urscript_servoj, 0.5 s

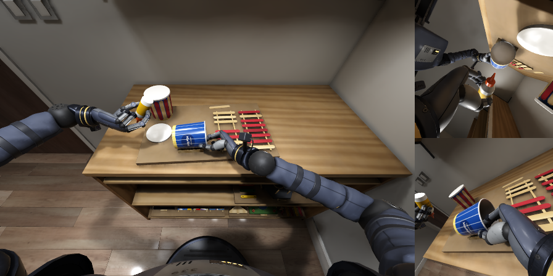R joints 34 41 -62 122 13 -33 117, 474 29 75, 6 93 -36, 100 -8 -5, 0, tips 15 38 124, 24 51 126, 6 53 125, -10 42 56, -22 42 51. L joints 57 73 -66 97 -13 61 -29, 522 226 192, 64 -75 16, 66 65 38, 30, tips 16 -23 125, 24 -67 125, 6 -69 126, -10 -43 55, -22 -42 50. Torso joints 635. Base. Head 1 50. Camera 127 2 522, 64 1 -77, 2 -100 0
servoj([0.5947, 0.7155, -1.0793, 2.1269, 0.2353, -0.5843, 2.0389]) # right
rq_move(255) # right
set_thumb([0.015, 0.038, 0.124]) # right
set_index([0.024, 0.051, 0.126]) # right
set_middle([0.006, 0.053, 0.125]) # right
set_ring([-0.010, 0.042, 0.056]) # right
set_little([-0.022, 0.042, 0.051]) # right
servoj([0.9882, 1.2744, -1.1601, 1.6861, -0.2235, 1.0610, -0.5027]) # left
rq_move(177) # left
set_thumb([0.016, -0.023, 0.125]) # left
set_index([0.024, -0.067, 0.125]) # left
set_middle([0.006, -0.069, 0.126]) # left
set_ring([-0.010, -0.043, 0.055]) # left
set_little([-0.022, -0.042, 0.050]) # left
set_torso([0.635])
set_base([0.000, 0.000, 0.0000])
set_head([0.0218, 0.8725])

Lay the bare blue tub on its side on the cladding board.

servoj([0.5940, 0.7147, -1.0789, 2.1264, 0.2336, -0.5851, 2.0389]) # right
rq_move(204) # right
set_thumb([0.015, 0.028, 0.124]) # right
set_index([0.024, 0.068, 0.126]) # right
set_middle([0.006, 0.064, 0.125]) # right
set_ring([-0.010, 0.042, 0.059]) # right
set_little([-0.021, 0.040, 0.055]) # right
rq_move(216) # left
set_thumb([0.015, -0.033, 0.123]) # left
set_index([0.023, -0.063, 0.125]) # left
set_middle([0.006, -0.064, 0.125]) # left
set_head([0.0197, 0.8723])
